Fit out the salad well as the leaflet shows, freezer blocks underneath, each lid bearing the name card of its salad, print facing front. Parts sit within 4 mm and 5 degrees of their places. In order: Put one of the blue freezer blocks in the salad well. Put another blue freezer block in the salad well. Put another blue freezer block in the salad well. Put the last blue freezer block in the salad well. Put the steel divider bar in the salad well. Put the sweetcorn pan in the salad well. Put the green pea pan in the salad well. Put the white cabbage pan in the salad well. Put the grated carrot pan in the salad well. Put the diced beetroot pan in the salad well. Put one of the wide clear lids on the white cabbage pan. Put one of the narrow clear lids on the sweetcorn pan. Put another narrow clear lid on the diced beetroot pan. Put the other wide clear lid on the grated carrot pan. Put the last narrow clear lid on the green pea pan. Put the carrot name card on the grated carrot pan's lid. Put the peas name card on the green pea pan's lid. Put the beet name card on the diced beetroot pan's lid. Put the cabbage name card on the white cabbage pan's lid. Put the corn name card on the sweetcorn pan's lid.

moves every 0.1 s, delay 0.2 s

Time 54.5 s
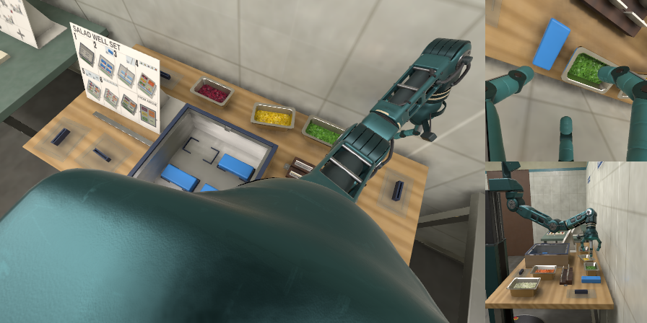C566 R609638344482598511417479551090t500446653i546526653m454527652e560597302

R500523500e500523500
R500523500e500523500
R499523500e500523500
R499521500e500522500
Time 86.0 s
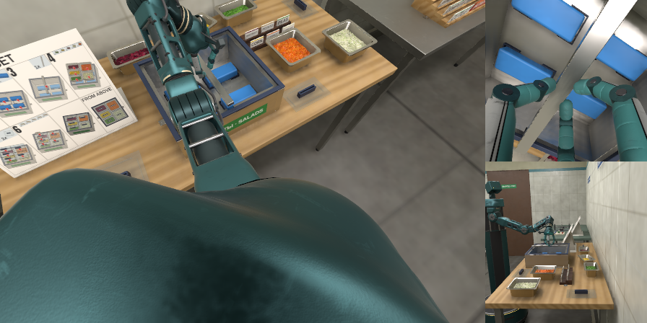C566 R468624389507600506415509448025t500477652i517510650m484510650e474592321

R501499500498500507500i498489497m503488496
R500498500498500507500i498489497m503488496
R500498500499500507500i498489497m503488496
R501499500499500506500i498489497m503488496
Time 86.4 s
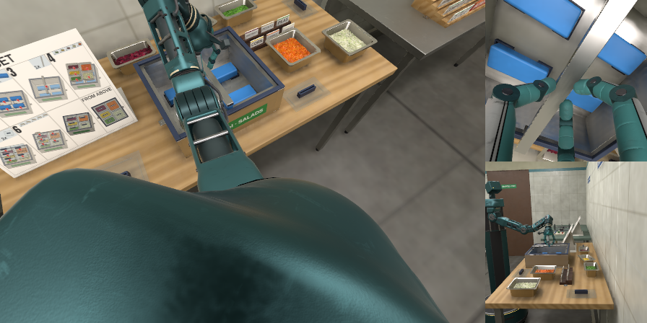C566 R468623390497600502415499447025t500477652i517510650m484510650e477591322

R501501500498500505500i498489497m503488496
R500504500i498489497m503488496
R500507500i498489497m503488496
R500507499i498489497m503488496
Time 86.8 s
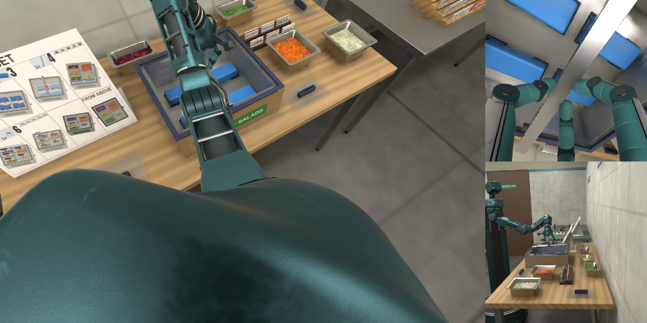C566 R468623390489599500415490447025t500477652i517510650m484510650e479591323

R501503499i498489497m503488496
R502501497i498489497m503488496
R503500495i498489497m503488496
R502501497499500500500i498489497m503488496
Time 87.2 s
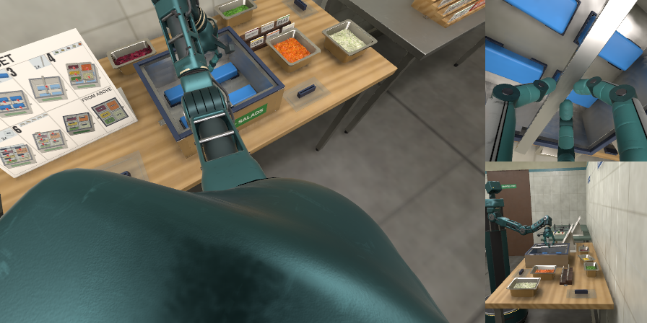C566 R468626390488599500416489447025t500477652i517510650m484510650e480592323

R501502498498499499500i498489497m503488496
R501504499496499498500i498489497m504488496
R501506500496500497500i498489497m503488496
R501507500497500498500i498489497m503488496
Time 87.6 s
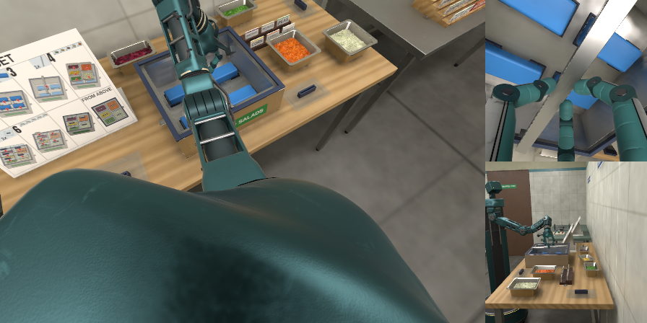C566 R468626389488599499416489447025t500477652i517510650m483510650e480593322

R501507500i498489497m503488496
R500505499500500499500i498489497m503488496
R500503499501500498500i498489497m503488496
R501503500502500496500i498489497m503488496
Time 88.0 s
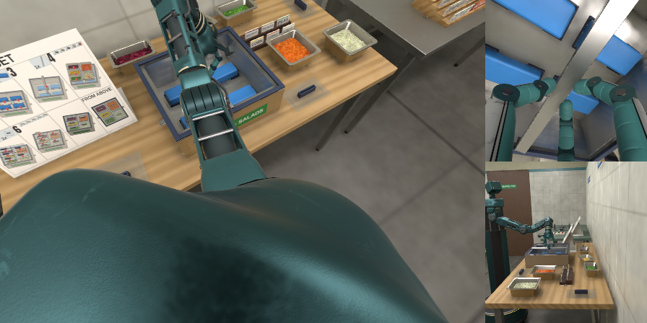C566 R468629389490599495416489447025t500477652i517510650m483510650e480590323

R502503501503500494500i498489497m503488496
R502504500504500493500i498489498m503488497
R501502500505500492500i498489497m503488496
R500502499506500491500i498489497m504488496
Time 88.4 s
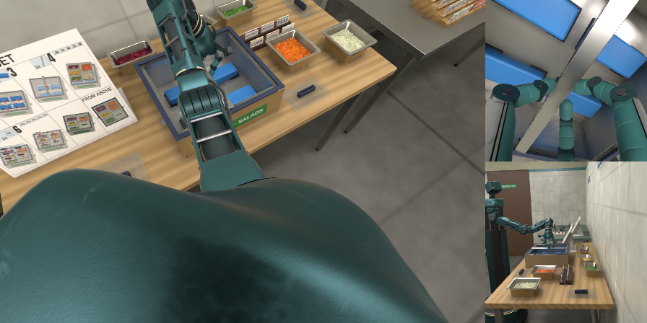C566 R468630390495600497415495447025t500477652i517510650m483510650e478591323

R500503499506500492500i498489497m504488496
R499504499503500495500i498489497m504488496
R500504499501500498500i498489497m504488496
R500502499i498489497m504488496
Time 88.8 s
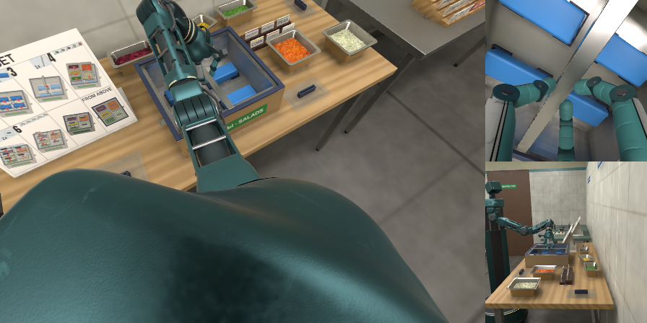C566 R468631389507600505416508447025t500477652i517510650m483510650e475595320

Ri498489497m504488496
Ri498489497m504488496
Ri498489497m504488496
Rt500515493i498492498m503491497
Rt500505498i500497499m501497499
Rt500499500i501500500m499500500
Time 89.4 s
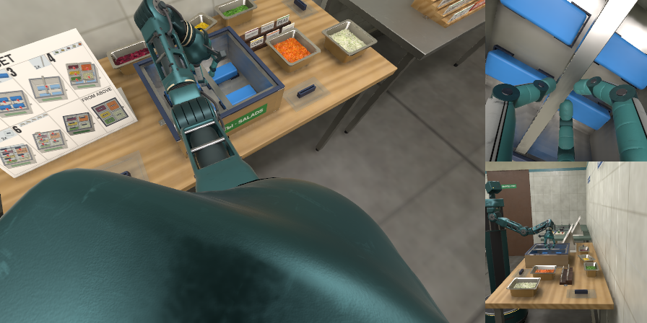C566 R468632389508599506416510447025t500477652i517510650m483510650e474596319

Rt500499500i501501500m499501500
Rt500499499i502501500m498501500
Rt500499499i503502500m497502500
Rt500495500i507504501m494504501
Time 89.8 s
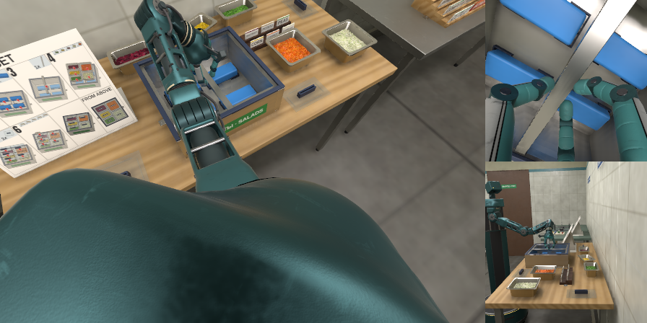C566 R468632389508599506416510447027t500474653i517510650m483510650e474596319

Rt500493500i510506502m491505502
Rt500495500i507504502
Rt500498500
R500498500
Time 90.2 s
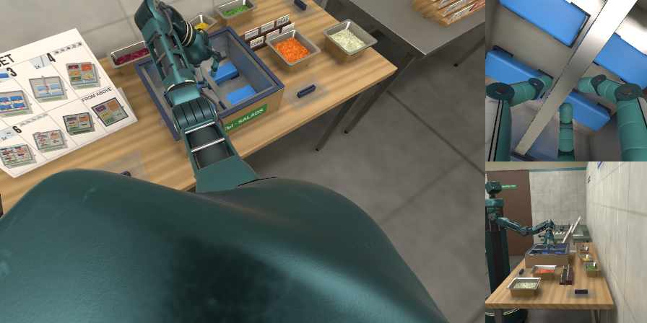C566 R468632389509599506416510447039t500470652i523514651m477513651e474596319

R500490500
R499481501500499500500
R497476506501494499500
R495477510501487498500
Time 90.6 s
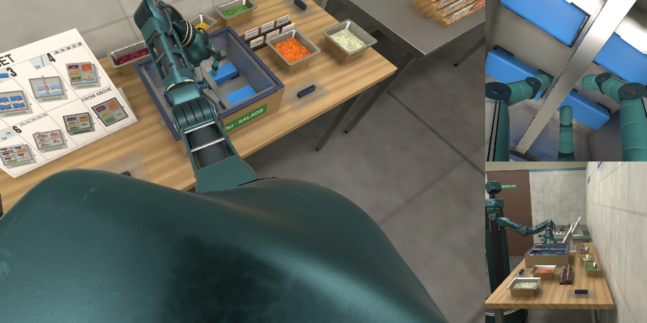C566 R468631389509599506416510447047t500468652i527516652m473516652e474596319

R493483513502483498500
R492489514502482498500
R490492515502482498500
R489492515503481498500
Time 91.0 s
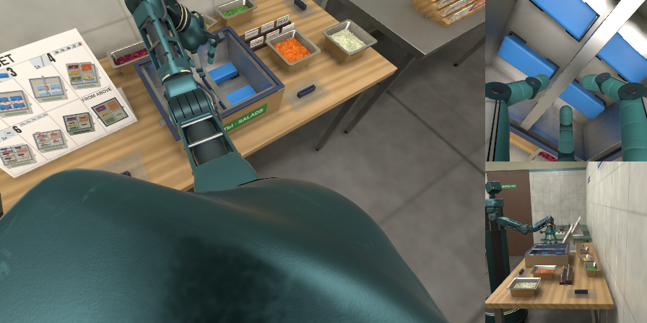C566 R466622393509599508425513435047t500468652i527516652m473516652e473592321

R487493514503481498500
R486493513503481498500
R485493512503482499500
R484493512504482499500
